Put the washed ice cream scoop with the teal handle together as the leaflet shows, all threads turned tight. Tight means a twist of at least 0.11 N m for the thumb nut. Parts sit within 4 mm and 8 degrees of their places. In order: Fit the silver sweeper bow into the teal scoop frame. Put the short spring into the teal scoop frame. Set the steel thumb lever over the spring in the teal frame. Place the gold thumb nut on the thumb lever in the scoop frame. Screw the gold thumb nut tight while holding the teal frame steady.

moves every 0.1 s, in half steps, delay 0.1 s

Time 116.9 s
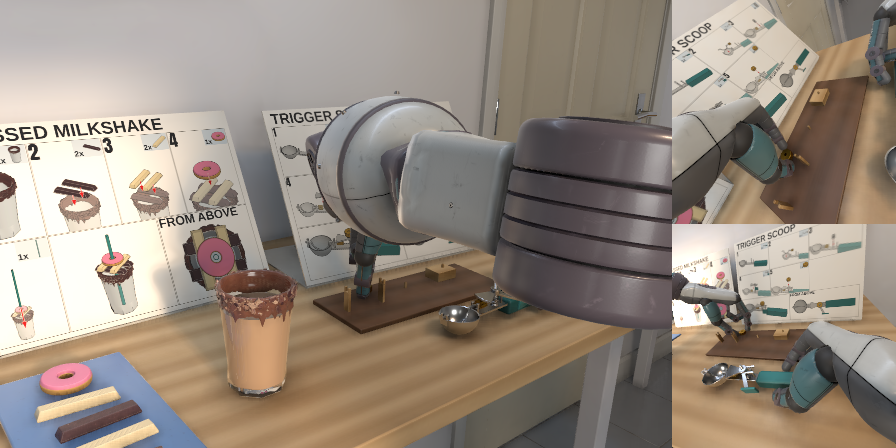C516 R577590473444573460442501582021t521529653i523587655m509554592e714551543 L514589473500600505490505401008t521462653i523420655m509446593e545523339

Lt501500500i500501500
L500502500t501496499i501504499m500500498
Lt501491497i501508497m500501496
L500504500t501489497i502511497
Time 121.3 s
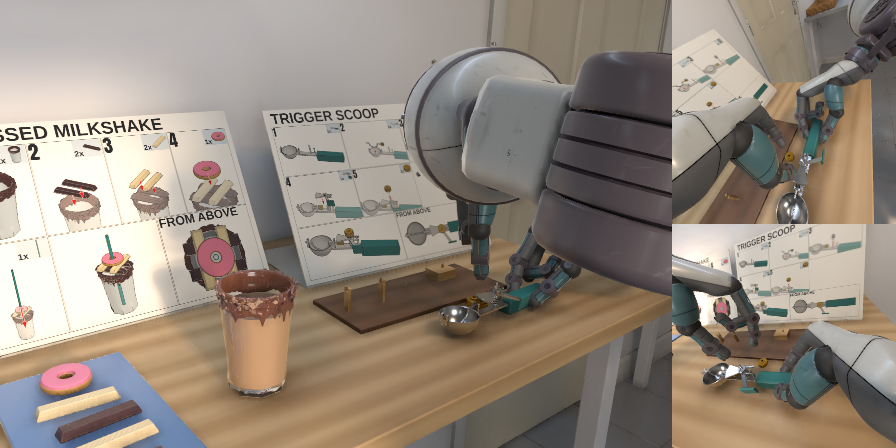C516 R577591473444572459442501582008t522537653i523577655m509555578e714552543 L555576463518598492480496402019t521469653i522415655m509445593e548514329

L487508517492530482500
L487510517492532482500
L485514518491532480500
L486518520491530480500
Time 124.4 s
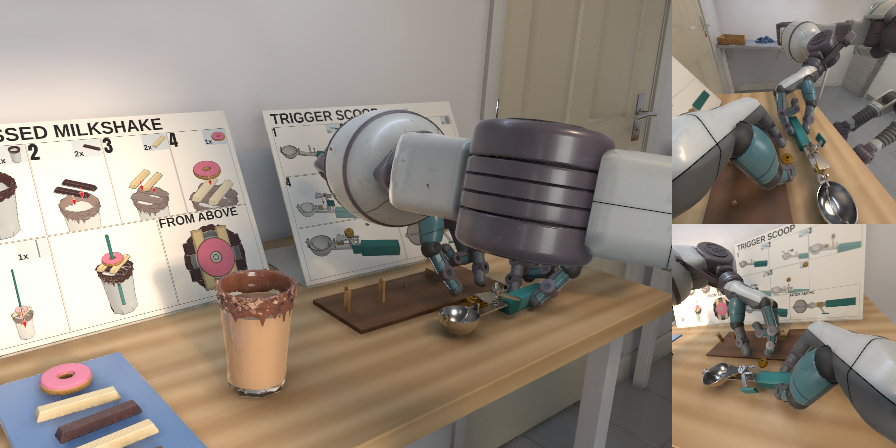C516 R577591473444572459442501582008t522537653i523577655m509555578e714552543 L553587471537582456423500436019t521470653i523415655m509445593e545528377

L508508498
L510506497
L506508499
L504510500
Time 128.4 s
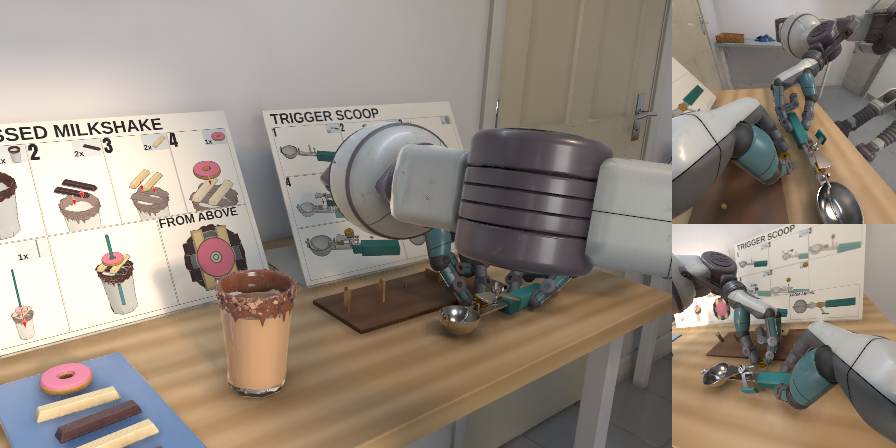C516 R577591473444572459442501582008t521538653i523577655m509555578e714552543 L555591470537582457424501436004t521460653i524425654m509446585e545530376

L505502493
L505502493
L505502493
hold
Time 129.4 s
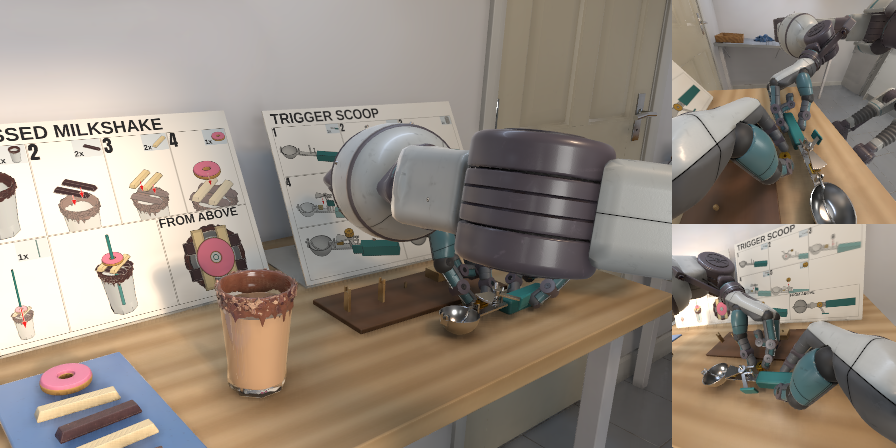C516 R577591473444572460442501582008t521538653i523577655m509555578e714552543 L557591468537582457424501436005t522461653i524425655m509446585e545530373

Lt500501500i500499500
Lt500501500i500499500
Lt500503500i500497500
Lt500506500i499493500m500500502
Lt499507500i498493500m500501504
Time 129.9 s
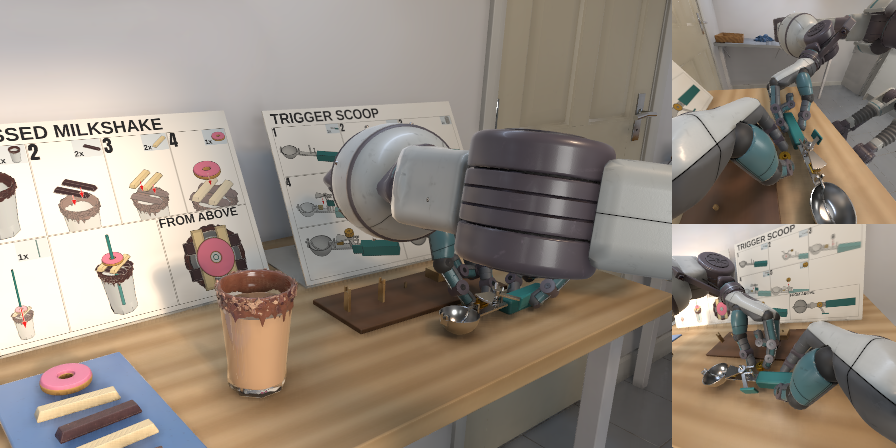C516 R577591473444572459442501582008t521538653i523577655m509555578e714552543 L557591468537582457424501436008t522463653i524422654m509446585e545530373

Lt499507500i499495500m500500506
Lt499506501i500499500m500501504
L500494500m500500503
L500488500m500499502
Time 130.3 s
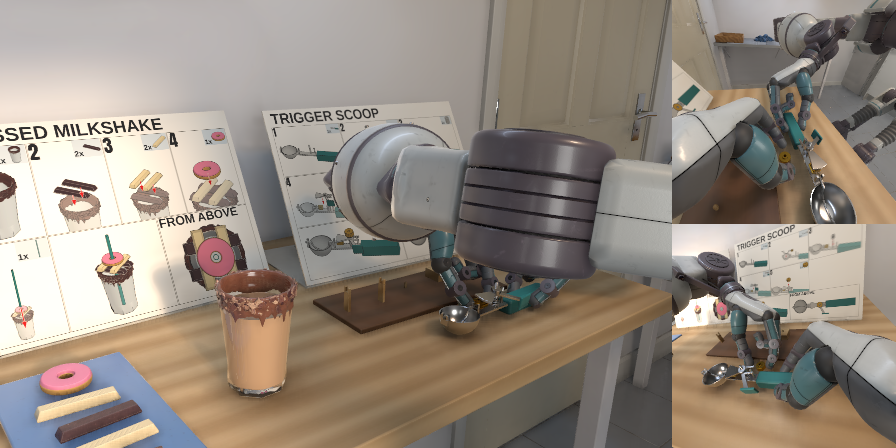C516 R577591473444572460442501582008t521538653i523577655m509555578e714552543 L557591468537582456424501436017t522469653i523416655m509446591e545530373

L498480501t500499500
L494474501t500496500
L488468503
L481468504
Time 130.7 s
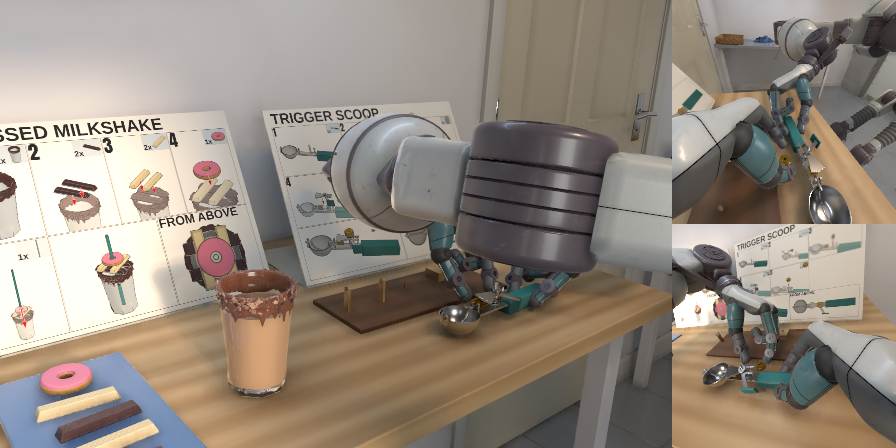C516 R577591473444572459442501582008t521538653i523577655m509555578e714552543 L556587468537582457424501436017t521469653i523417655m509445592e545528373

L479472503
L481476504
L489486502
hold
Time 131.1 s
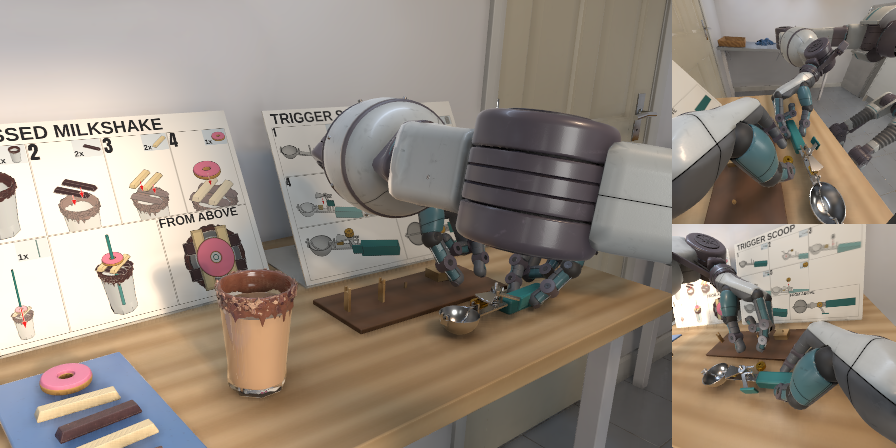C516 R577591473444572459442501582008t521538653i523577655m509555578e714552543 L552581469537582457424501435016t521468653i523417655m509445592e545526375

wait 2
Lt500501500i499497501
Lt500511502i499486503
Lt500527502i498470502
Lt500539500i499465499
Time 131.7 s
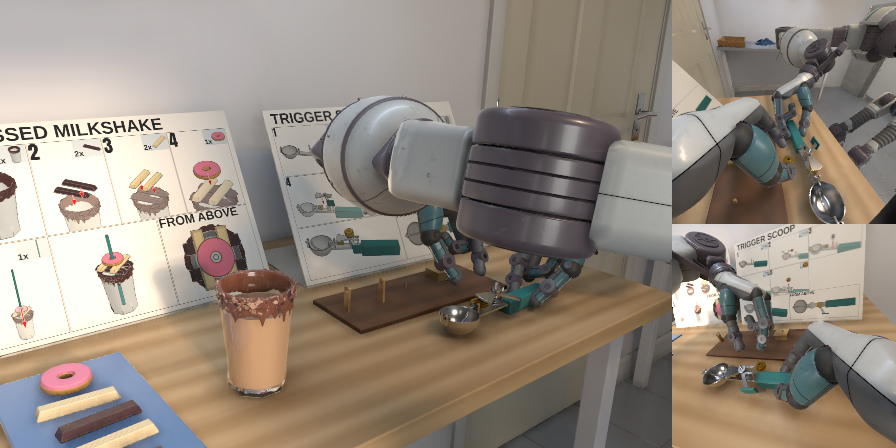C516 R577591473444572459442501582008t521538653i523577655m509555578e714552543 L552581469537582457424501436020t521470654i522412656m509445592e545526375

Lt501532497i500468495
Lt500522496
hold
hold
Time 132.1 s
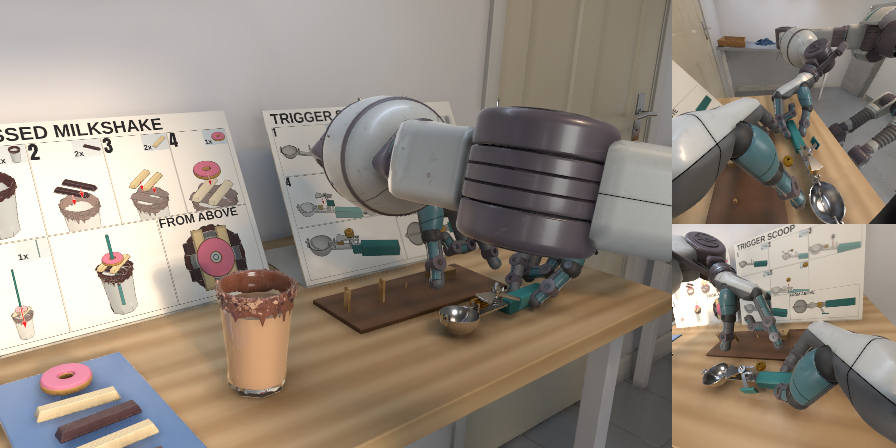C516 R577591473444572459442501582008t521538653i523577655m509555578e714552543 L552581469537582457424501436080t522509653i522373654m509445592e545526375

hold
hold
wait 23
Lt500493501i499510502
Lt500489501i499514502
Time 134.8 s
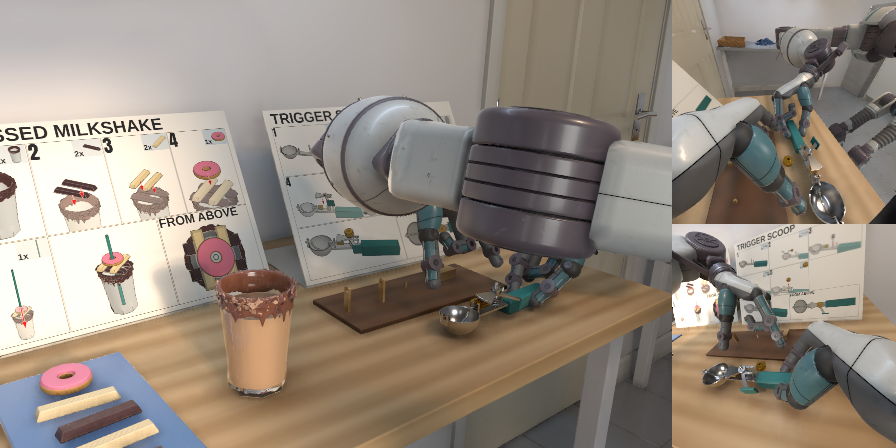C516 R577591473444572459442501582008t521538653i523577655m509555578e714552543 L552581469537582457424501436086t521514652i522370653m509445592e545526375

Lt500487501i500515501
Lt500489500i500512500
Lt500489500i500510500
Lt500489500i500510497
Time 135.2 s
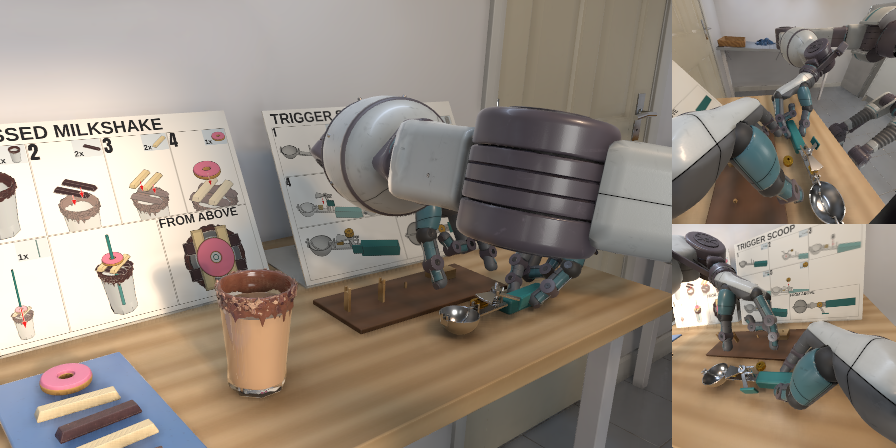C516 R577591473444572459442501582008t521538653i523577655m509555578e714552543 L552581469537582457424501436063t521500653i521388654m509445592e545526375

Lt500490498i501511491
Lt501490492i502511486
Lt502489484i503509484
Lt503490482i503509489
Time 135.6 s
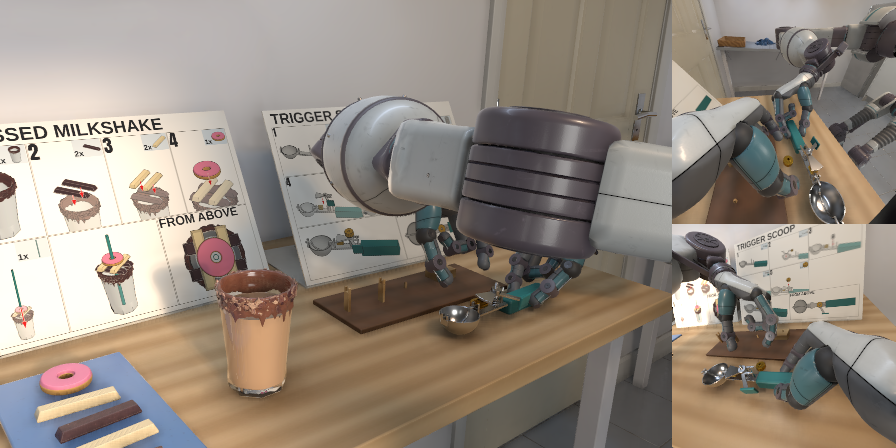C516 R577591473444572459442501582008t521538653i523577655m509555578e714552543 L552581469537582457424501436039t522484649i523404643m509445592e545526375

Lt502493488i502509495
Lt500494494i500503499
Li500504500
Lt499496499i500503500
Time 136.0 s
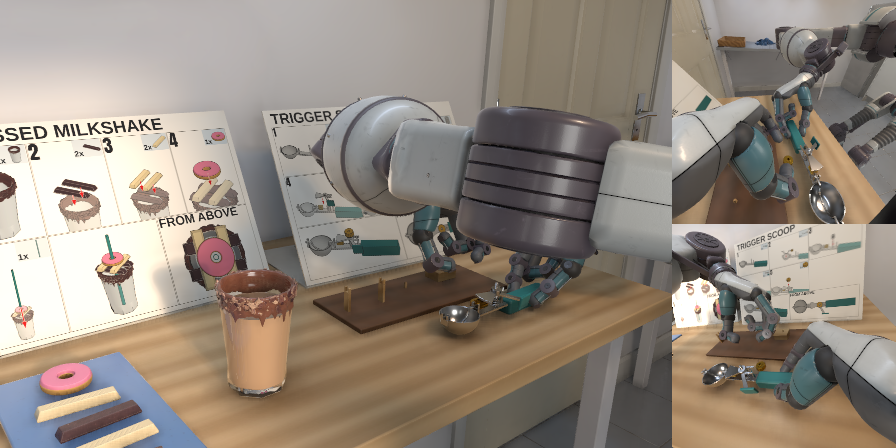C516 R577591473444572459442501582008t521538653i523577655m509555578e714552543 L552581469537582457424501436026t525475634i525413635m509445592e545526375

Lt500499500
Lt500497500
hold
Li500502499
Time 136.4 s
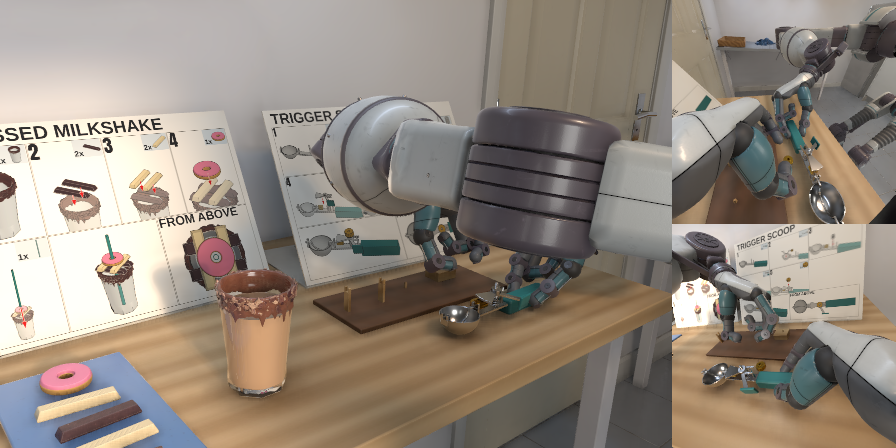C516 R577591473444572459442501582008t521538653i523577655m509555578e714552543 L552581469537582457424501436020t524471633i525416635m509445592e545526375

Li500499500
Lt500499500i500499500
Lt500498500i500501500
Lt500499500i500500501
Li500501500
Lt500499500i500499500
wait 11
L503504501
L506508499
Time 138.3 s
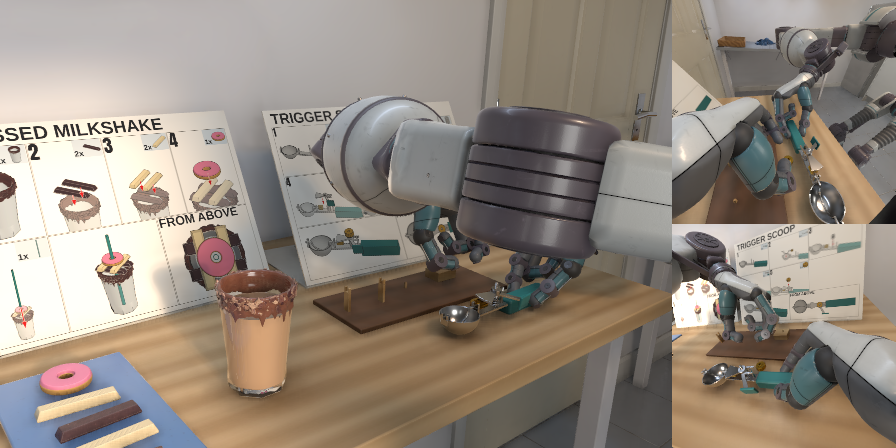C516 R577591473444572459442501582008t521538653i523577655m509555578e714552543 L552581469537582457424501436017t524468633i526416635m509445592e545526375

L508514498
L508516498502500499500
L511518498
L513518499
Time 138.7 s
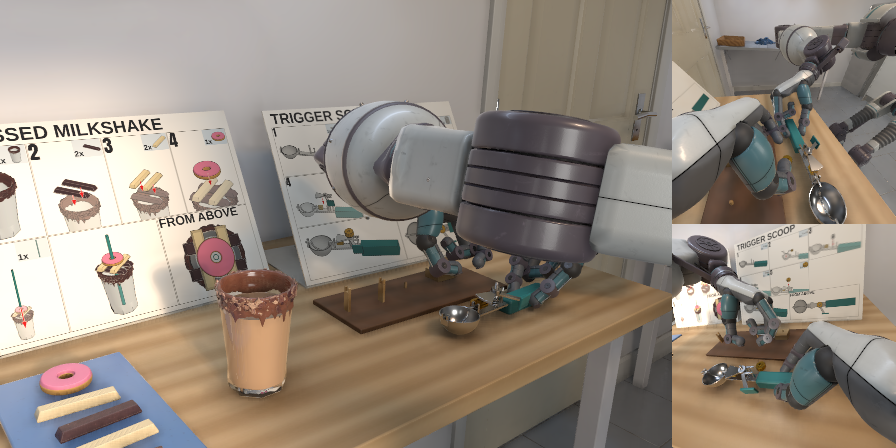C516 R577591473444572459442501582008t521538653i523577655m509555578e714552543 L553583469537582457423501436017t524468633i526416635m509445592e545527374

L515520498
L512518497
L510516497
L506510499
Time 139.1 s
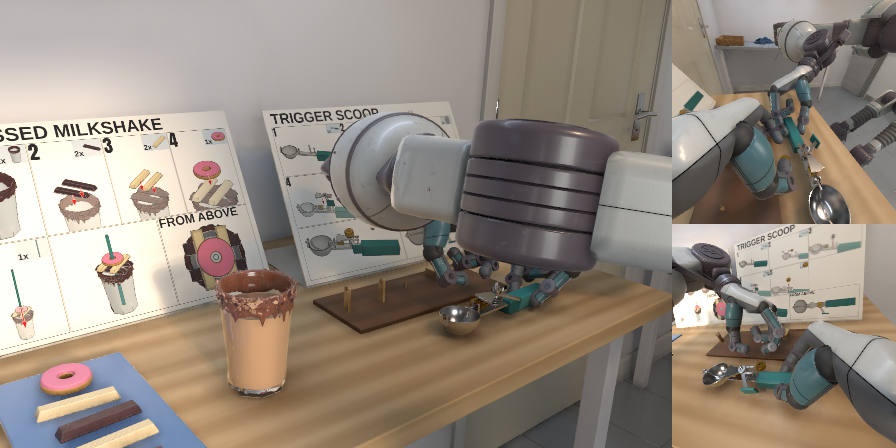C516 R577591473444572459442501582008t521538653i523577655m509555578e714552543 L556587468537582457423501436017t524468633i526416635m509445592e545528373

L504506500
L502504499
L500502500
hold
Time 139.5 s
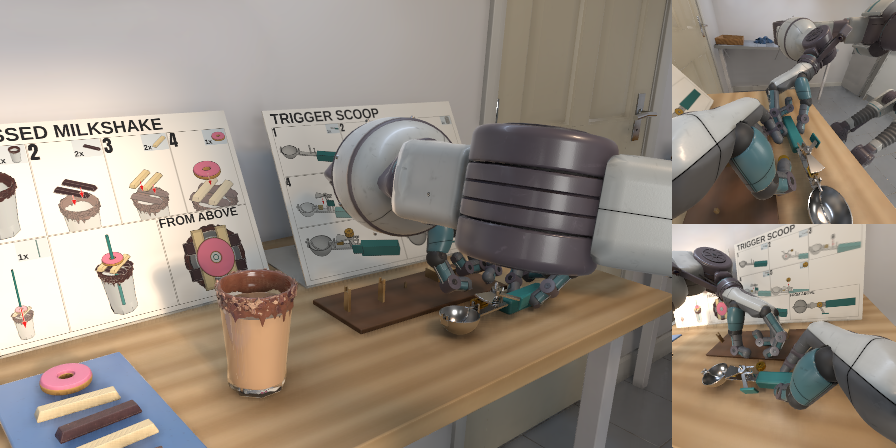C516 R577591473444572459442501582008t521538653i523577655m509555578e714552543 L557589468538582457423501436017t524468633i526416635m509445592e545529373

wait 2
L502502499
L502506496497502502500
L503508494495502503500
L503508494495504503500
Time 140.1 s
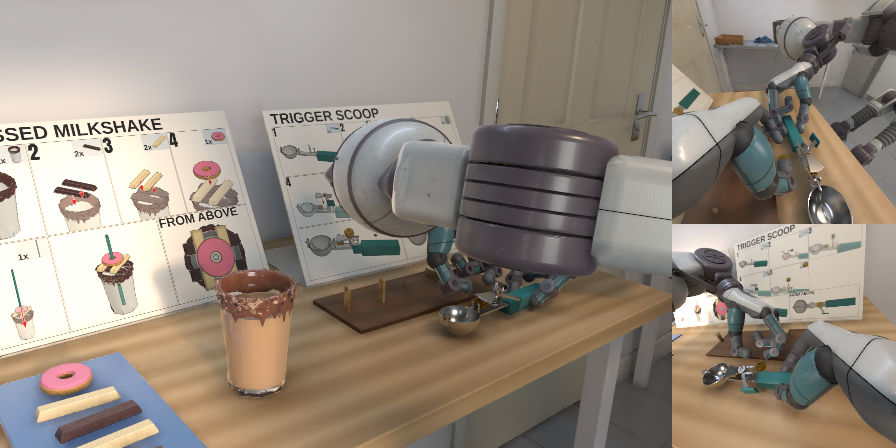C516 R577591473444572459442501582008t521538653i523577655m509555578e714552543 L557590468537582456423500436017t524468633i526416635m509445592e545529373

L501510495
L502512496498502501500
L502512496498500501500
L502512499498500501500
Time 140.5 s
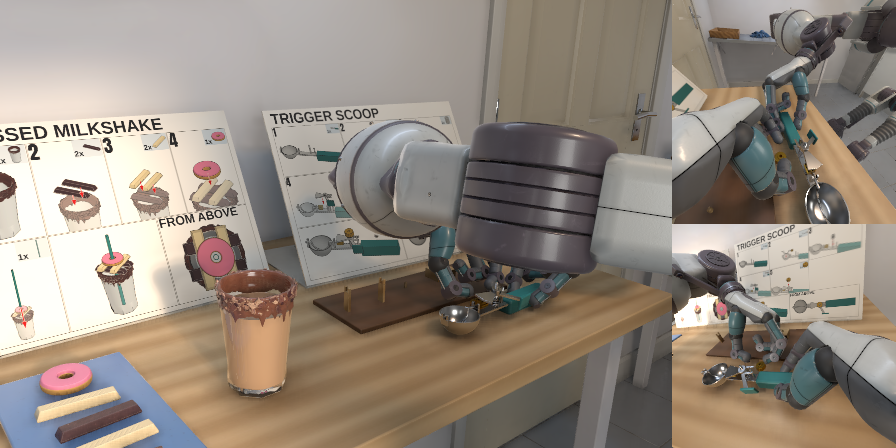C516 R577591473444572459442501582008t521538653i523577655m509555578e714552543 L558592466535581454422498437017t524468633i526416635m509445592e545529373

L500512500
L500512500
L500510500
L500508500
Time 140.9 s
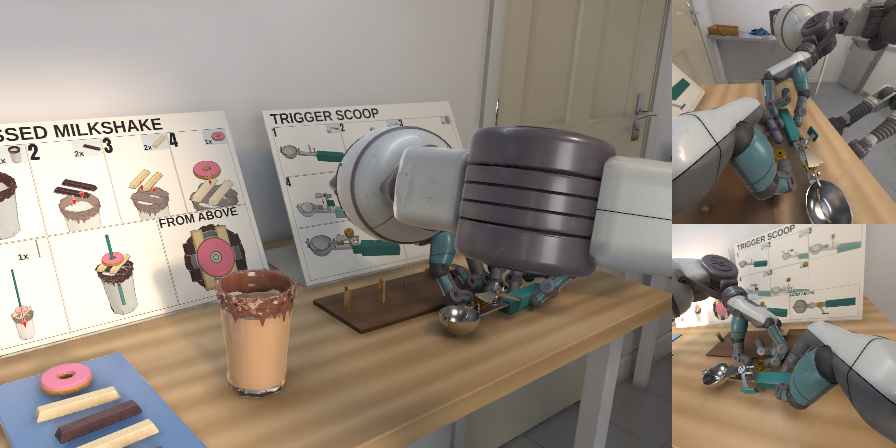C516 R577591473444572459442501582008t521538653i523577655m509555578e714552543 L558594466535581453422497437017t524468633i526416635m509445592e545530374

L500508500
L500506500
L500506500
L500506500
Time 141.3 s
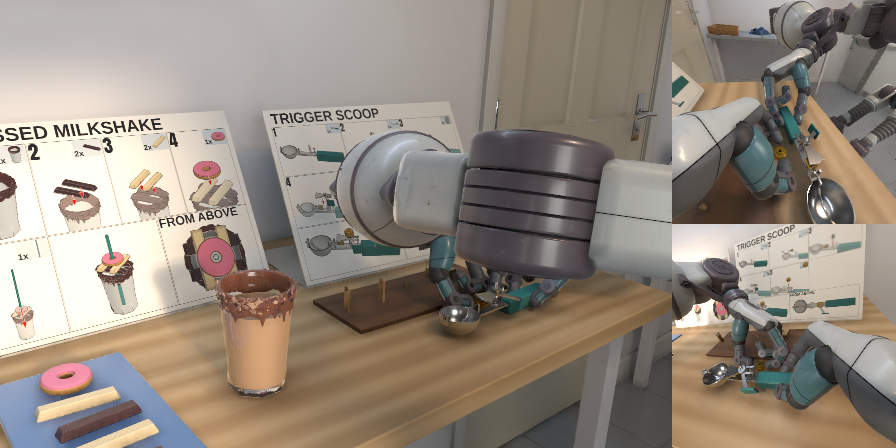C516 R577591473444572459442501582008t521538653i524577655m509555578e714552543 L558596466535581453422497437017t524468633i526416635m509445592e545530374

L500500500m499500501
hold
hold
Lm500501500
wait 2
L500500500506502506500
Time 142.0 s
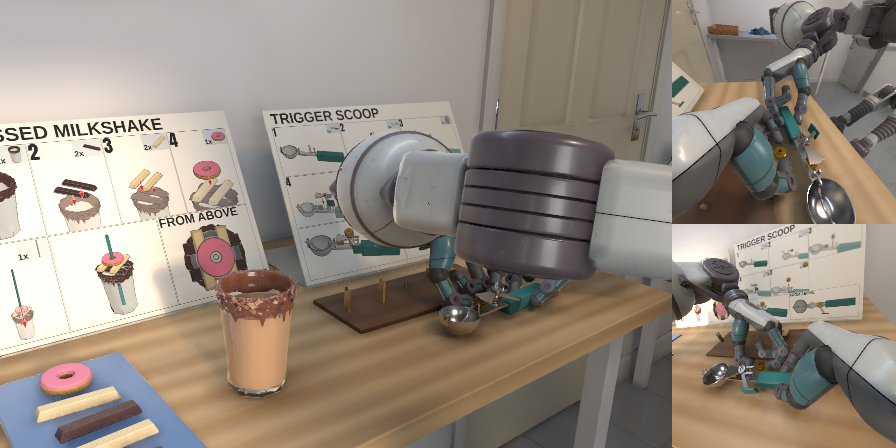C516 R577591473444572459442501582008t521538653i523577655m509555578e714552543 L558596466535581453422497437016t524468633i526416635m508446593e545530374

L500500500513502511500
L500498500516500511500
Rt504533488 L500498500516500511500m501499500
L500498500516500511500m500499500
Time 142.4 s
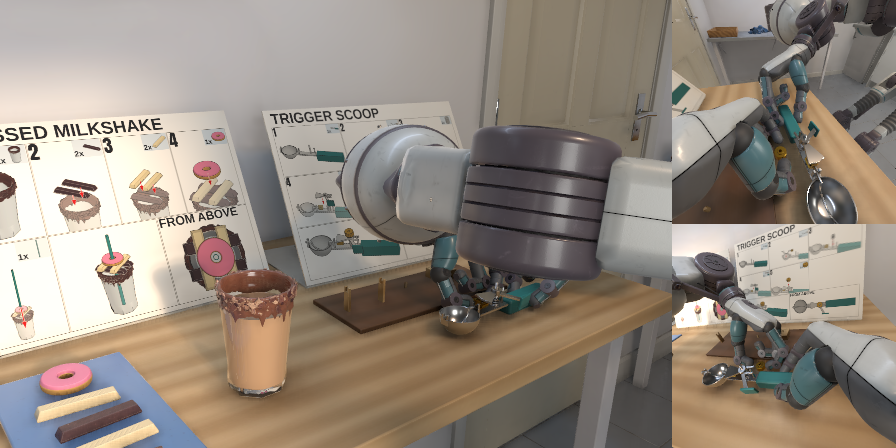C516 R577591473444572459442501582008t521538653i523577655m509555578e714552543 L558596466529587460422497438016t524468633i526416635m508446593e544529370

L500498500513500511500
L500500500509500507500
hold
hold
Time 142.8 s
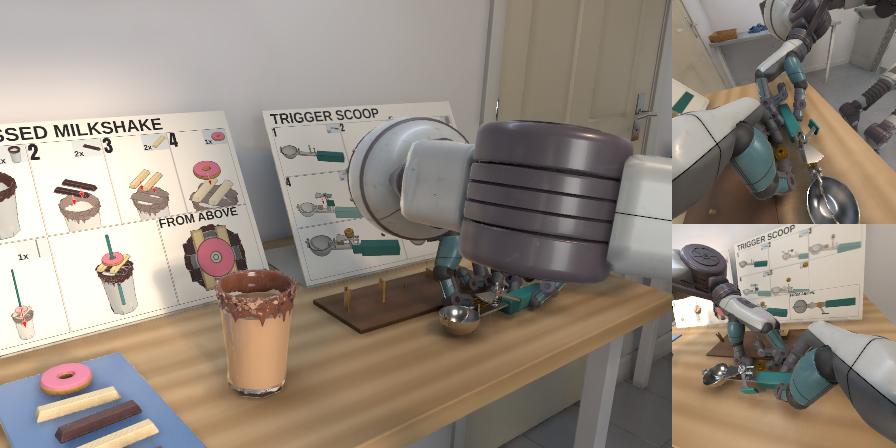C516 R577591473444572459442501582008t521538653i524577655m509555578e714552543 L558596467523592467422497438017t524468633i526416635m508445593e544527365

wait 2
L497502499
L497504499499500498500
hold
L500504500
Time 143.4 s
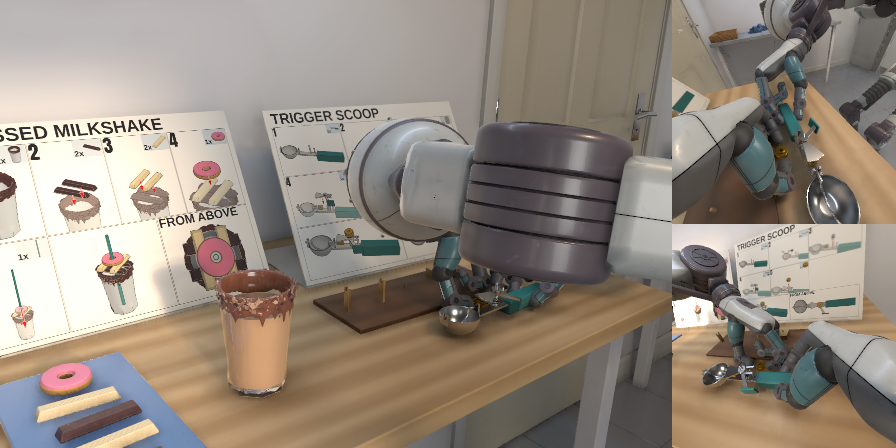C516 R577591473444572459442501582008t521538653i524577655m509555578e714552543 L557596467524591467422497438017t524468633i526416635m508445593e544528365

hold
L500504500
L500504500
L500506500
L500500500
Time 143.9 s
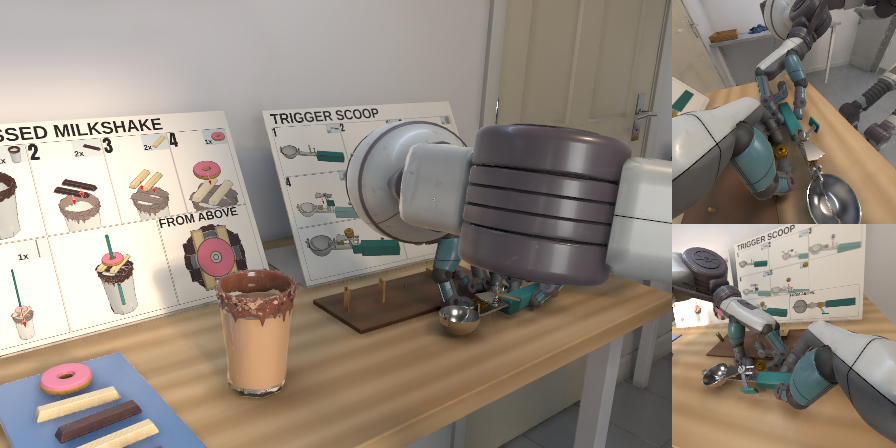C516 R577591473444572459442501582008t521538653i524577655m509555578e714552543 L557597467524591467422498438017t524468633i526416635m508445593e544528365

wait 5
Lt500497500i500503500
Lt500495500i500505500
L501500497
Li500505500
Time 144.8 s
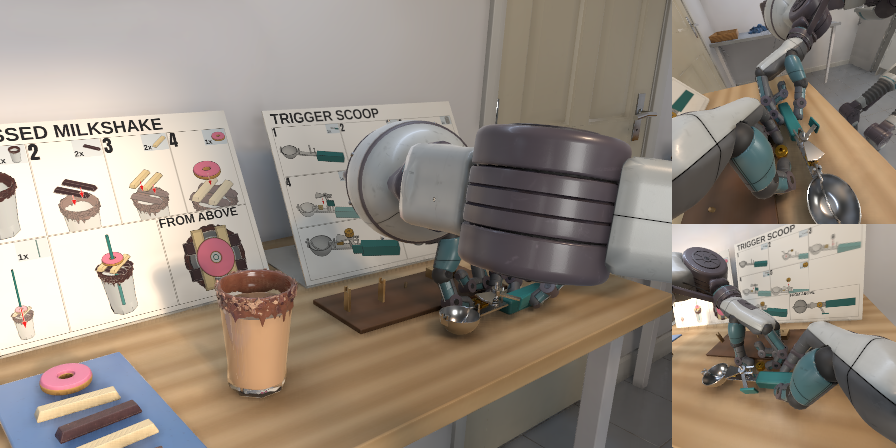C516 R577591473444572459442501582008t521538653i524577655m509555578e714552543 L557597467524591467422497438013t524466633i526418635m508445593e544528365

L500500500i500505500
Lt500499500i501505500
Lt500498500i501505500
Lt500501499i500501499
